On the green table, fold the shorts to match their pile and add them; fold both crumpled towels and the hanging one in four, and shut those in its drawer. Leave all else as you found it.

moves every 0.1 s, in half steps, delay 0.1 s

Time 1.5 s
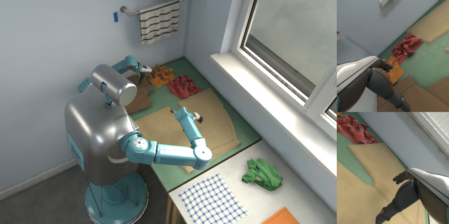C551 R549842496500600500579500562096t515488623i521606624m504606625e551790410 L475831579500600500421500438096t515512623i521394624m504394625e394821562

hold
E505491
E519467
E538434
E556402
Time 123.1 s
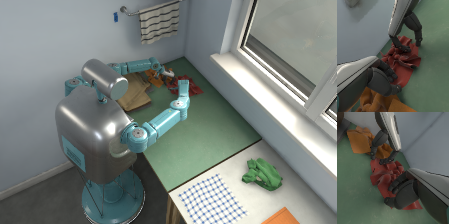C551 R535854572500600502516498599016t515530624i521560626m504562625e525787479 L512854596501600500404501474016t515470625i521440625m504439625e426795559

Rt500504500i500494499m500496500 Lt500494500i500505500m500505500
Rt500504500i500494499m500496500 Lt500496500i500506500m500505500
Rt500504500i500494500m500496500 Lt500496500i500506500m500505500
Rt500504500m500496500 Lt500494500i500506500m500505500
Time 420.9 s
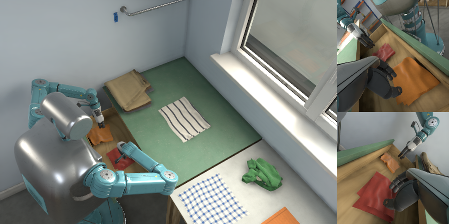C551 R446866454500600500449500586032t515523624i521570625m504570625e511807385 L400866510488598516442480579031t515476624i521431625m504430625e328792515

R499526511
R499534514
R499538511
R501538510
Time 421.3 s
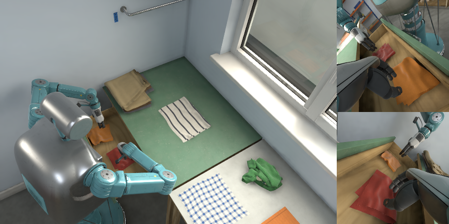C551 R446873457500600499449500586032t515523624i521570625m504570625e509810386 L400866510488598516442480579031t515476624i521431625m504430625e328792515

R501538510
R501540507
R500540506
R498538504
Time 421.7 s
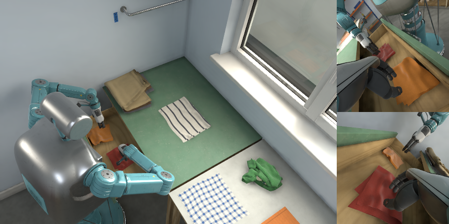C551 R446881458500600499449500586032t515523624i521570625m504570625e507814387 L400866510488598516442480579031t515476624i521431625m504430625e328792515

R500530503
R501522501
hold
R500504500
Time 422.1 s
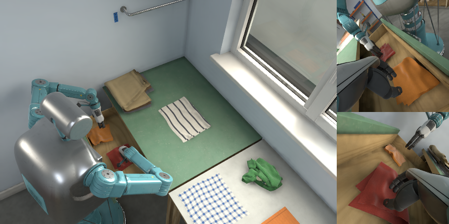C551 R446886459500600500449500586032t515523624i521570625m504570625e505816387 L400866509488598516442480579031t515476624i521431625m504430625e328792515

Rt500501500
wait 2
R503502495
R505502488m501501500
R508502482i500499500
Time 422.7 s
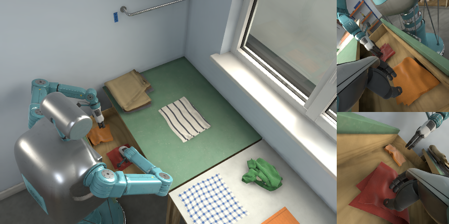C551 R446886458500600500449500586031t515524624i521570625m504570625e506816386 L400866510488598516442480579031t515476624i521431625m504430625e328792515

R511502477
R513502472500502500500
R513502470t500499501m499500500
R513502470500502500500
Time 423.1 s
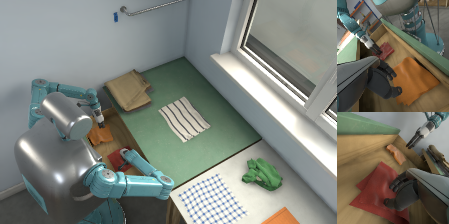C551 R449886453500600500450500586030t515525624i521570625m505570625e507815381 L400866510488598516442480579031t515476624i521431625m504430625e328792515

R512502468500502500500e510492472
R512504468
R515504468500502500500t500497500
R515504468
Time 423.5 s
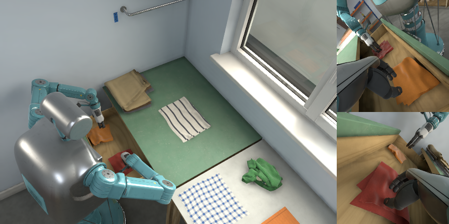C551 R451886447500600500451500587029t515526624i521570625m504570625e509814375 L400866510488598516442480579031t515476624i521431625m504430625e328792515

R515502468t500496500
R513502470500502500500
R513504470t500496500
R513502470t500497501i500501500
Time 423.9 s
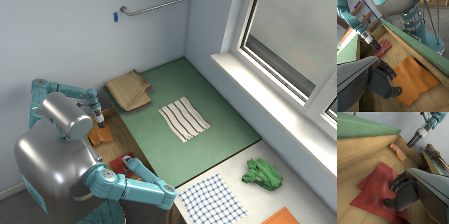C551 R454886441500600501452499588031t515524624i521569625m504570625e511812368 L400866510488598516442480579031t515476624i521431625m504430625e328792515

R513502470497502500500
R514502471t500497501
R513502472500502500500
R510504478
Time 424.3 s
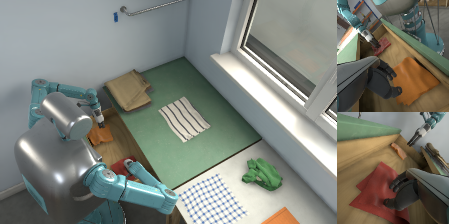C551 R457886435500600500453500588032t515524625i521570625m504570625e512810362 L400866510488598516442480579031t515476624i521431625m504430625e328792515

R507504483
R504504489
Rt500497500
hold
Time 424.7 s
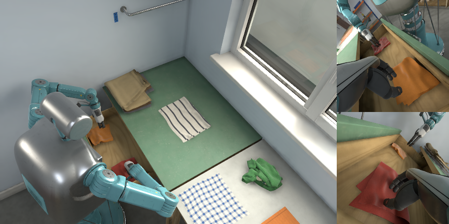C551 R457886433500600500453500588031t515524624i521570625m504570625e512810360 L400866510488598516442480579031t515476624i521431625m504430625e328792515

hold
R501490499t500490500i500506500m500505500 L504500489499500499500
R501474501t501483500i500513500m500511500 L506500476
R498456507t501480499i500517500m500515500 L506500465497500497500
R496442511t500484500i500517500m500517500 L508500455495500497500
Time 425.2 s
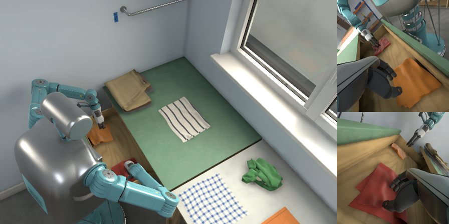C551 R458883433500600500453500588051t515512625i521579625m504578625e513808360 L401866506489598515442481579031t515476624i521431625m504430625e328792514

R498434515t500486500i500516500m500518500 L512502444495500497500
R499428520t500489500i500514500m500515500e516466521 L517504434495500497500
R498424525500496497500t500493500 L518508430493500495500
R500424530 L519510427492500494500
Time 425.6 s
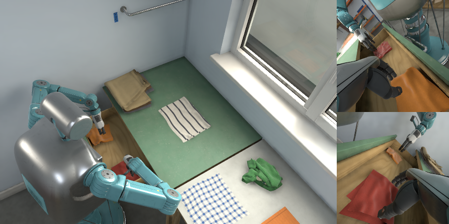C551 R457868437500600500453500588090t515494624i521600626m504599625e516801364 L404867494491599512442485580031t515476624i521431625m504430625e330795514

R499428533502496496500 L520510429492500494500
R502432536503496497500 L517512432493500495500
R505442536503496497500 L514512440495500497500
R508454536502496496500 L507512448495500497500
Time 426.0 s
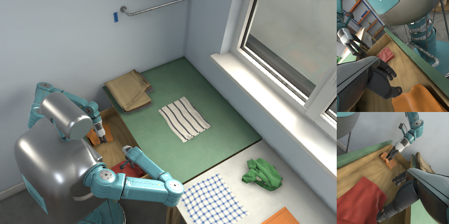C551 R457853444503600502450500587094t515493624i521602626m504601625e518795371 L408869479495600507441492580031t515476624i521431625m504430625e333800514

R513462539502498496500 L503512458495500497500
R519470542 L501512465496500496500
R530474549503500497500e503474527 L499512469496500496500
R538478552503500497500 L498514470
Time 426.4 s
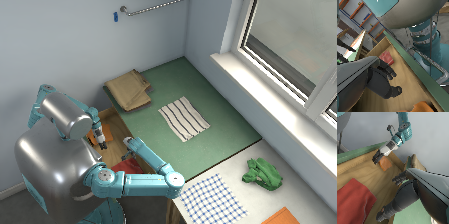C551 R461845452505600503449500586094t515493624i521602626m504601625e519790377 L409871470498600504441496581031t515476624i521431625m504430625e334803513

R546480555502500496500 L497514473496500498500
R549480558502500496500 L497514473496500498500
R553482560503500495500 L496512477497500497500
R556486557504500496500 L496510480
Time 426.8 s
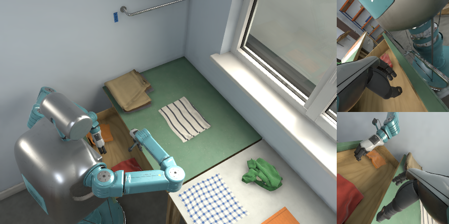C551 R470841465508600504448500586094t515493624i521602626m504601625e519786383 L409874464499600501441499581031t515476624i521431625m504430625e334806511

R558490556504500496500 L494508484499500499500
R558494553 L494506487
R556498552503502495500e494492527 L491506492
R555500550503500495500e493492528 L490504495
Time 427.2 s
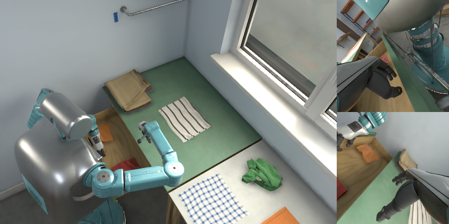C551 R482839476510599506448500586094t515493624i521602626m504601625e517785388 L407876461500600500441500581031t515476624i521431625m504430625e333807510

R558504547505500493500 L493502495
R560506546505500493500 L495500497
R561508548505498493500 L495500497
R561508548503498492500 L495500497
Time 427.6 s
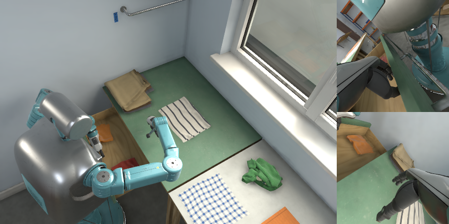C551 R495840487514599509448500586094t515493624i521602626m504601625e515785394 L406876460500600500441500581031t515476624i521431625m504430625e332807510

R560510546503498492500 L493502495
R560512546505500493500 L493502495
R557514543503500495500 L493500495
R554516540503498495500 L492500497
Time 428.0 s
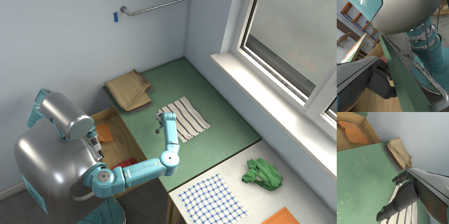C551 R507842497519598512447500585094t515493624i521602626m504601625e511788403 L405877459500600501441500581031t515476624i520431625m504430625e331807510

R549516537 L489502494i501499500
R546520534 L489502494
R539530529501500499500 L488500492e497494503
R533540525 L488500492i501500500
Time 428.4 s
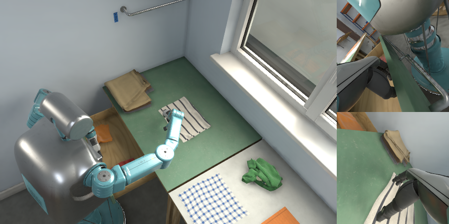C551 R518846505520597513446500584094t515493624i521602626m504601625e503791414 L403877459500600500441500580031t515476624i521430625m504430625e330806510

R526540517503500500500 L488500492t501500501
R518532511 L489500494i501500500
R510520505
hold
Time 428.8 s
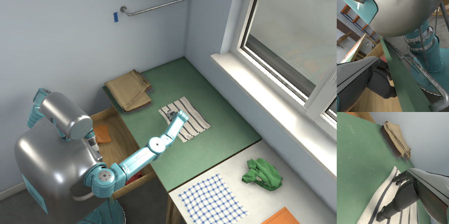C551 R522854508519597515446498584094t515492624i521602626m504601625e491792425 L402877458500600500441500580031t515476625i521430625m504430625e329806510

hold
Lt500500499
Ri500499500
R500502497 L500500500
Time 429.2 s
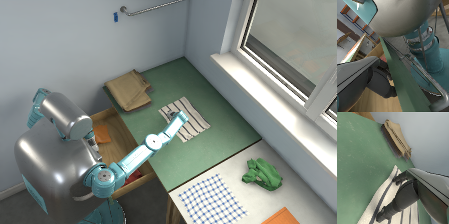C551 R522854508520597514446498584094t515492624i521601626m504601625e491791425 L401877457500600500441500580031t515476624i521430625m504430625e329806510

R495502494t500501500 L503498500
R485502489 L508496503
R475502484 L512492508
R469502480e546504446 L515490511
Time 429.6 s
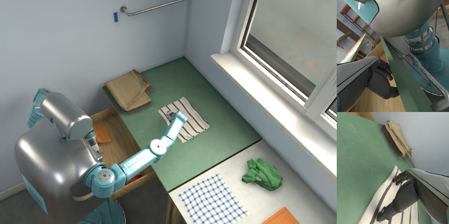C551 R519854507520597514446499584093t515493624i521601625m504601625e499794416 L403876458500600500441500581031t515476624i522430625m504430625e330806510

R467502478501502501500 L518486511i499500500
R464502478500502503500 L521484511
R464502478 L519482510
R464502478500500503500 L518480511
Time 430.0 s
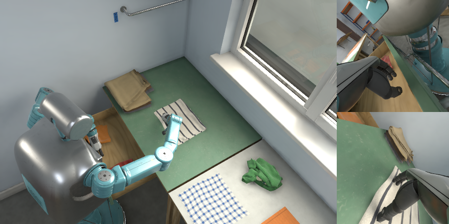C551 R512854502520597514447498585094t514492624i521601625m504601625e506794407 L407873460500600500441500581031t515476624i521430625m504430625e333805511

R464502478500500503500t502501501 L518476511
R464502478498500504500 L516474509500502500500
R464502481 L516472509
R466502480499502501500 L516470509
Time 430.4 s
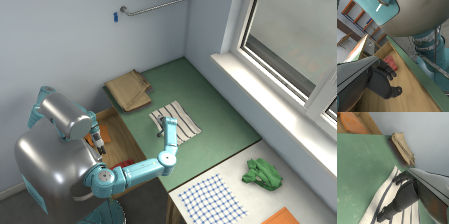C551 R504854497518597514447498585094t514492624i521601625m504601625e510794402 L410867463500600500442500581031t515476624i521430625m504430625e335804513

R464502481500502503500t503501500 L518470511
R466502480e509492484 L518470511499502501500
R464504481498500504500t503501500 L519470512
R466502480 L518472511500502500500
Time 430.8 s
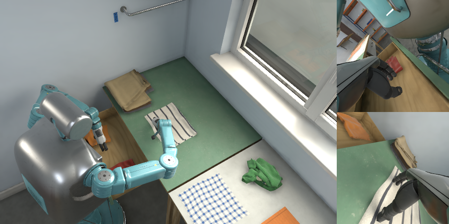C551 R497854493517598513448498585093t514492624i521601625m504601625e512792398 L414861465500600500442500582031t515476624i521430625m504430625e338801514

R464502481t503501501 L519476512
R467502481500502503500t504501501 L522476513
R467502481498502504500i501500500 L522478513500502500500
R466502480 L523478511
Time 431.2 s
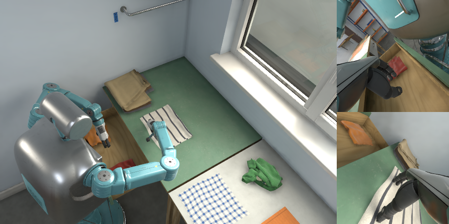C551 R489854489515598512449497586094t515492624i521601626m504601625e513792395 L418855468500600500443500582031t515476624i521430625m504430625e341800516

R464504481499502501500i500501500 L525478513
R467504481500502503500i499500500 L526478514500502500500e524488509
R467502481498502504500t503502501 L528480513e525488507
R467502481 L526482511500502500500e524490506
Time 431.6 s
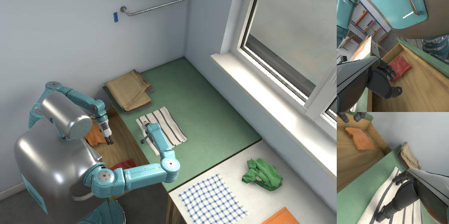C551 R482854484514599511450498586094t515492624i521601626m504601625e514793393 L424851470500600500444500583031t515476624i521430625m504430625e346798517

R468504483500500503500 L525482510
R474504486500500503500t502502500 L522484510
R479502489 L518488508
R488502492499502501500 L511494506500502500500
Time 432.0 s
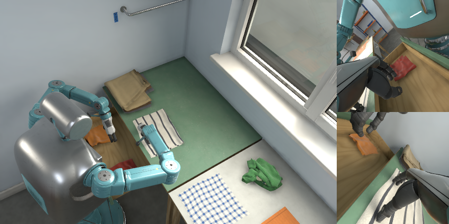C551 R476854481512599510450498586093t515493624i521601626m504601625e514793392 L428848473500600500445500583031t515476624i521430625m504430625e350796518

R496502498i501500500
hold
Rt501501499i501500500 L500500500
Rt502500499
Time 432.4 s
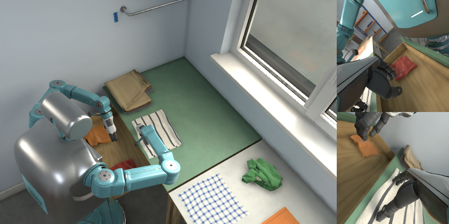C551 R475854480512599509450498587093t516493624i521601625m504601625e514794392 L429847473500600500446500584031t515476624i521430625m504430625e351796518

Rt501498498
Rt501497498
R501502501t501497499
Rt500499500
Rt497501502
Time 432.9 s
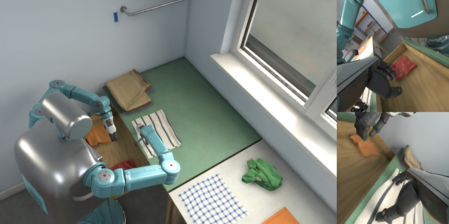C551 R475854480512599510450498587096t517490622i521601625m504601625e514794392 L429847473500600500446500584031t515476624i521430625m504430625e351796518

Rt498502502
R501496501t499511502i500494500m501494500 L504498502t500506500i500494500m500494500
R504488502499500501500t500515501i500489500m501489500e504486504 L514494504t500512500i500489500m500488500
R507480505t500513500i500489500m500488500 L525492504t500513500i500488500m500487500
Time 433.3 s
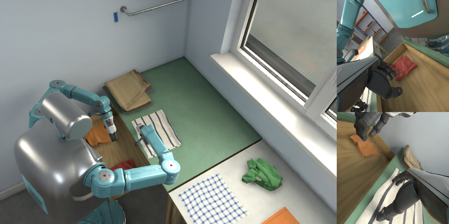C551 R476853480512599509450498587080t515500625i521595626m504595625e514793392 L430847473500600500445500584042t515481624i521424626m504425625e352796518

R511472506496500501500t500510500i500489500m500488500 L534490505
R515472508496500501500i500496500m500497500 L539490505t500504500
R521480511497500503500t501518499i499488499m500493499 L545494506
R526486514498500504500t500502500i500498500m500498500 L549496504
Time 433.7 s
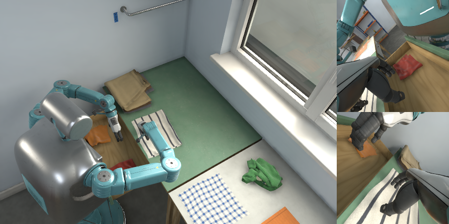C551 R479848482510599507450499587058t515512625i521584625m504585625e515789393 L438845474500600500446500584058t515490624i521417625m504416625e360796518

R532488517498500504500t500507500i500495500m500495500 L552498502
R536490519497502503500t499493500i500503500m500501500 L551498500501502499500
R540492521497502503500m500501500 L549498502
R540494521498500504500t500495500 L549498502500502500500
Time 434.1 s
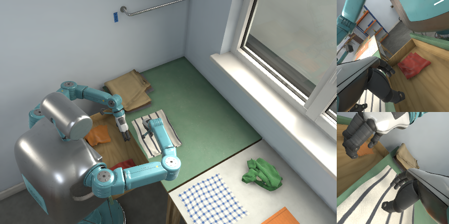C551 R486846486508600505451500587056t515512624i521582625m504583625e514788395 L449845475500600500446500584058t515490624i521417625m504416625e370797516

R543496521498500504500t500498500 L549498502500502500500
R543498521 L551498503
R540500521497502503500 L549500507501502499500
R541502522498502504500 L550502512
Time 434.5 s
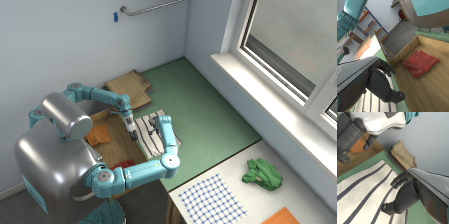C551 R494845490505600503451500587058t515510624i521583625m504583625e513789399 L459844476499600500448500585058t515490624i521417625m504416625e380797513

R545504524498502504500 L553504515500502500500
R547506523498502504500 L556508515500502500500
R545508524497502503500 L554512516
R541512522497502503500 L550514514501502499500
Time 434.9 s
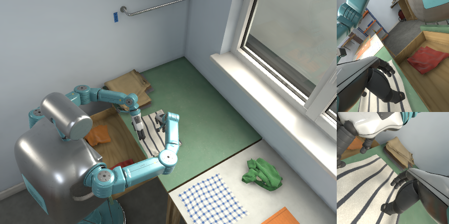C551 R504846495502600501452500588058t515510624i521583625m504583625e509791405 L471846479499600500449500586058t515490624i521417625m504416625e391796508

R536514519497502503500 L543516513
R529518514 L533520511
R519522510 L521524508
R510526505500500500500 L511526504
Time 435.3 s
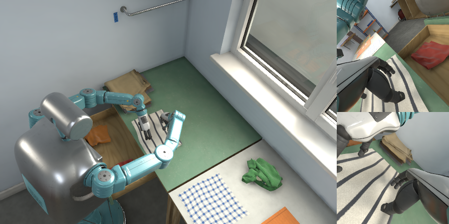C551 R510850499500600500453500588058t515510624i521583625m504583625e504793411 L478850482499600500450500586058t515490624i521417625m504416625e398797503

R505526503 L506528500
R501520501 L503522500
hold
R500502500 L500502500
